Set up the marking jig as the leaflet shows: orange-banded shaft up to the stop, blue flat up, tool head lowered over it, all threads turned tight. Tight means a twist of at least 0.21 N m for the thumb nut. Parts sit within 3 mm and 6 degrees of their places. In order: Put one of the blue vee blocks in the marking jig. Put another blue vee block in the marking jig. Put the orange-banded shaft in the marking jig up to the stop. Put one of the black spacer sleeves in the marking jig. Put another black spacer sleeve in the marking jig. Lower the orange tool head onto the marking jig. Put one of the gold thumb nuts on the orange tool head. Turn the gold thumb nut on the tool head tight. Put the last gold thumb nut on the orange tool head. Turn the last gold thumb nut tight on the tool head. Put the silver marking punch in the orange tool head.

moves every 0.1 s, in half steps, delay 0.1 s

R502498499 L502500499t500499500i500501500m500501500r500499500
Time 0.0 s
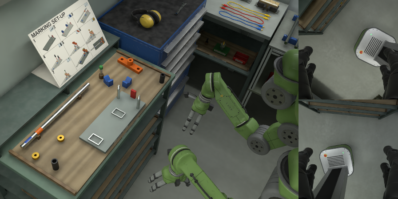C548 R578793489484599497538509592126t518426647i518574647m482574647r482426647e640761443 L547793407497599516598500521126t518574647i518426647m482426647r482574647e606763356

R499496498t500506500i500494500m500494500r500506500 L499498498500508503500t500494500i500506500m500506500r500494500
R493494498501500502500t500512500i500489500m500489500r500511500 L493494495499522506500t500488500i500512500m500512500r500488500
R486490498502498506500t500506501i500493502m500493502r500507502e498498504 L485488491497542512500t500495502i500508503m500508503r500492503
R479488499502498506500t500516503i500475504m500475504r500525504 L474484487495564519500t500483503i500526504m500526504r500474504
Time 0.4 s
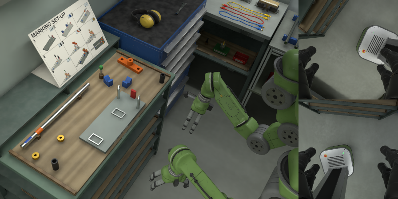C548 R577792489483599497538509592115t518435647i518566647m482566647r482434647e640761443 L546792406496599515600503509115t518565647i518435647m482435647r482565647e606762356

R472484497503498508500t500500499i500498499m500498499r500502499 L469480486495576522500t500500499i500502499m500502499r500498499
R469482496503498508500i500501498m500501498r500499498 L468478485493584523500t500502498i500497497m500497497r500503497
R463478496505498509500t500496498i500508497m500508497r500492497 L468478485490586526500t500505497i500490496m500490496r500510496
R461476495504498512500t500508501i500489500m500489500r500511500 L468478485488588527500t500492501i500511500m500511500r500489500
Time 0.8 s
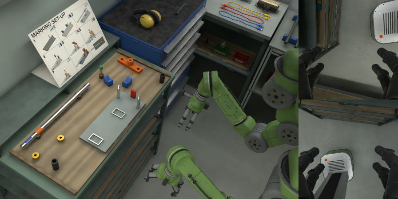C548 R570788488478598499536508593107t518437647i518560648m482560648r482440648e638761445 L538788404488598516585518451107t518564647i518440648m482440648r482560648e605759356

R461476495504498512500t500522502i500468500m500468500r500532500 L468478485486588527500t500477501i500532500m500532500r500468500
R459476497505498509500t500499499i500503499m500503499r500497499 L468478485483588526500t500501500i500498500m500498500r500502500
R459474497506498511500 L468478485481586525500
R459474497504498512500t500487498 L468478485480586526500
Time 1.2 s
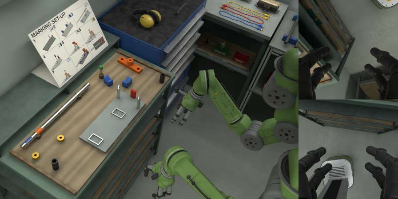C548 R560783488471596503534508594084t518447648i518547649m482547649r482453649e634762448 L530783401479596516531522408084t518553648i518453649m482453649r482547649e604756356

R459476497504496512500 L468478485477584526500
R461476495504496512500 L468478485477582526500i500497499m500497499r500503499
R461476495504498512500 L468478485476580527500
R459476497506498511500 L469478484474576526500
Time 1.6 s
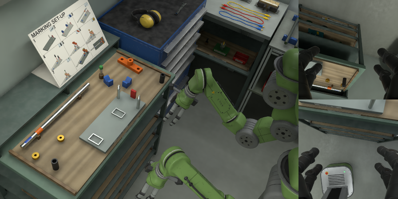C548 R551778488463593505531507595107t518438646i518562647m482562647r482438647e629763451 L522778398471594516466506406108t518562647i518439647m482439647r482561647e603754357

R459476497506498511500 L469478484471574525500
R459474497506498511500 L468478485469574525500
R461474495504498512500 L468478485467576523500
R461476495504498512500 L468478485466576525500
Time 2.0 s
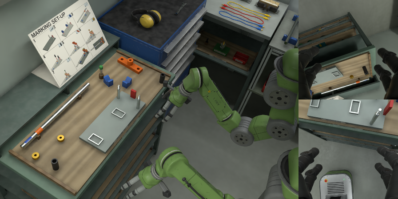C548 R541773487456590509529505595108t518438646i518562647m482562647r482438647e624763454 L515774394463592515422478441108t518562647i518438647m482438647r482562647e601751357

R459476497506498511500 L468478485464578526500
R459476497506498511500 L468478485461582525500
R459476497506498511500 L468478485458586528500
R461476495506498511500 L468478485457586526500
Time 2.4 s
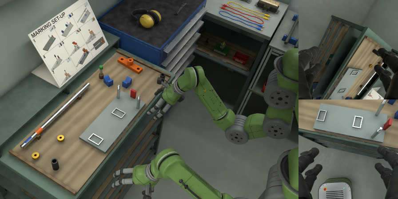C548 R531768487450586512528503596108t518438646i518562647m482562647r482438647e618763455 L507769391455588515412454505108t518562647i518438647m482438647r482562647e599749357

R461474495504500512500 L468478482454586526500
R461476495504500512500 L468478485453588527500
R463478496505498509500 L468478485453584527500
R466478496505498509500 L468478485451580529500e486500501
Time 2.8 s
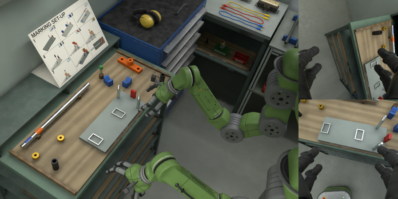C548 R523763486444582514527502596108t518438646i518562647m482562647r482438647e613762456 L500765389449584517442451565108t518562647i518438647m482438647r482562647e597747357

R470480498505500509500 L469478484451574529500
R475484497503500508500 L470480485450566527500
R480486498502500506500 L472478487456554525500
R483488498502500506500 L476482489465542520500
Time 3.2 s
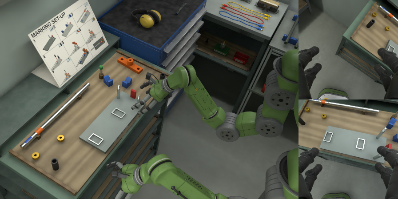C548 R515759486439578516526500596108t518438646i518562647m482562647r482438647e608762457 L491760385441579517503481598108t518562647i518438647m482438647r482562647e595746357

R486490498 L484486492474528516500
R492494499502500503500 L491492495483516511500
R497494500 L496496495492508506500
hold
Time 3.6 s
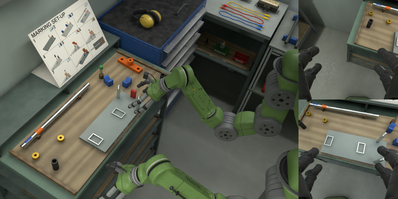C548 R511758486437576518526500596108t518438646i518562647m482562647r482438647e606761457 L487758384437576515523499597108t518562647i518438647m482438647r482562647e593745357

R502498499
L503498500500500500500
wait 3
R504496499 L504498499
hold
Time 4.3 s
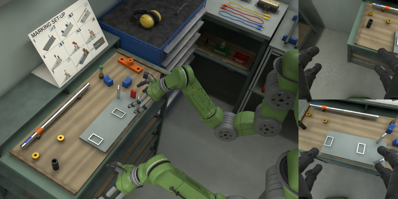C548 R511757486437576518526500596108t518438646i518562647m482562647r482438647e606761457 L487757384436576516523500597108t518562647i518438647m482438647r482562647e594745357

hold
L502498499
hold
B501500500
B505498497
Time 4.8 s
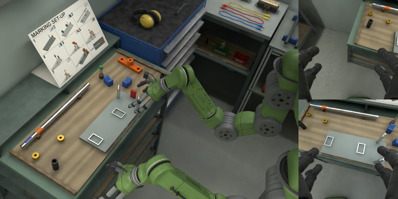C548 R512757486437576518526500596108t518438646i518562647m482562647r482438647e606761457 L487757384436576516523500597108t518562647i518438647m482438647r482562647e594745357

B513496491
B522493486
B530490481
B538487477
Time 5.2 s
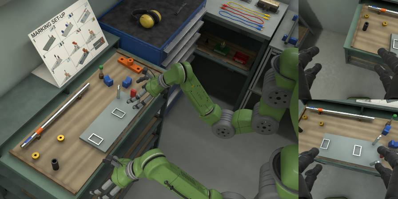C548 R509756493437575520529499596108t518438646i518562647m482562647r482438647e602761461 L482757391437575518526499596108t518562647i518438647m482438647r482562647e588745361

B544484473
B548482470
B550482468
B552482467
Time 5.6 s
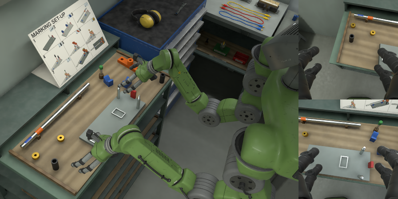C548 R499757516440576525537499593108t518438646i518562647m482562647r482438647e592761475 L463757418439576523535500594108t518562647i518438647m482438647r482562647e569745376

B552481466
B551482468
B548483470
B543485472
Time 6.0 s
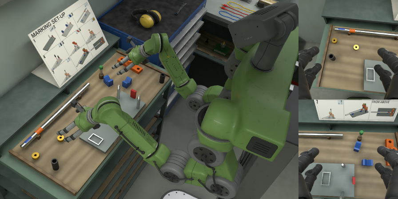C548 R492757544442576531547500589108t518438646i518562647m482562647r482438647e580761493 L446757449441576529544500590108t518562647i518438647m482438647r482562647e547745397

B537487476
R506496495 B531490481
B523492486
B514495491
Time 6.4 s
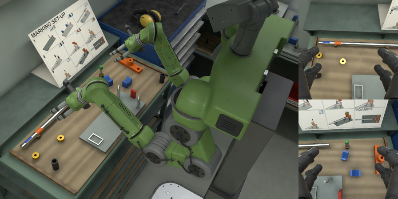C548 R489758563444576535552500585108t518438646i518562647m482562647r482438647e573761507 L437757472443576533550500587108t518562647i518438647m482438647r482562647e533745414

B506498496
hold
hold
hold
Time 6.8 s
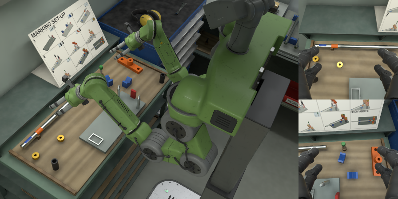C548 R489757565445575535554500584108t518438646i518562647m482562647r482438647e571761510 L436757475444575534551500586108t518562647i518438647m482438647r482562647e530745418

hold
hold
hold
hold
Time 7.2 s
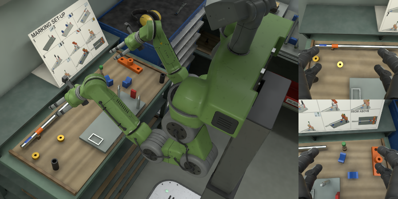C548 R489757565445576535554500584108t518438646i518562647m482562647r482438647e571761511 L435757475444576533551500586108t518562647i518438647m482438647r482562647e530745418

hold
hold
E502501
E519508
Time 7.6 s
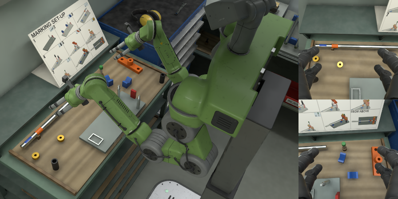C548 R489757565445575535553500584108t518438646i518562647m482562647r482438647e571761511 L436757475444575534551500586108t518562647i518438647m482438647r482562647e530745418

E547519
E575530
E588536
E580532
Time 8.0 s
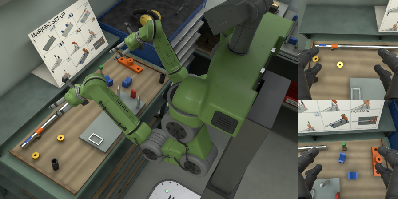C548 R489757566445576535553500584108t518438646i518562647m482562647r482438647e571761511 L436757475444576534551500586108t518562647i518438647m482438647r482562647e530745418

E553521
hold
hold
hold
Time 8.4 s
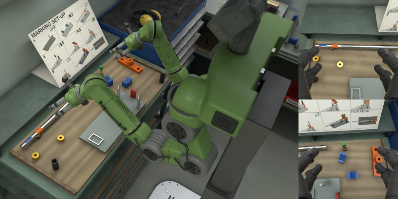C548 R489757565445576535553499584108t518438646i518562647m482562647r482438647e571761511 L436757475444576534551500586108t518562647i518438647m482438647r482562647e530745418

hold
hold
hold
R496512498499502498500t500505500i500497500m500497500r500503500 Lt500496500i500503500m500503500r500497500
R490526499495504496500t500510500i500491500m500491500r500509500 Lt500491500i500508500m500508500r500492500
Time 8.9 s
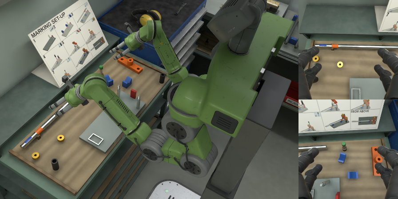C548 R489757565445576535554500584107t518438646i518562647m482562647r482438647e571761511 L436757475444576534551500586108t518562647i518438647m482438647r482562647e530745418

R483542498493508492500t500513500i500488500m500488500r500512500 Lt500488500i500512500m500512500r500488500
R478556499491512492500i500488500m500488500r500512500 Li500512500m500512500r500488500
R474564499490514490500i500488500m500488500r500512500 Lt500494500i500512500m500512500r500488500
R471570498489514488500t500503500i500488500m500488500r500512500 Lt500496500i500512500m500512500r500488500
